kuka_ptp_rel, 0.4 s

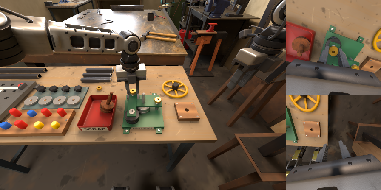R joints 127 63 -121 104 -74 88 -160, 419 -324 982, 0 0 -100, 29 -96 0, 36. L joints 101 15 -109 81 103 -76 69, 485 45 886, -1 0 -100, 12 -99 0, 29. Torso joints 359. Base. Head 0 46. Camera 121 0 1233, 70 0 -72, 0 -100 0

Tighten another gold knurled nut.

R: PTP_REL {A1 -0.05, A2 0.03, A3 -0.03, A4 0.00, A5 -0.04, A6 -0.07, A7 -0.03}
L: PTP_REL {A1 -2.11, A2 0.49, A3 3.03, A4 -0.03, A5 -2.69, A6 -2.05, A7 -50.89}
L: GRIP(15.9)
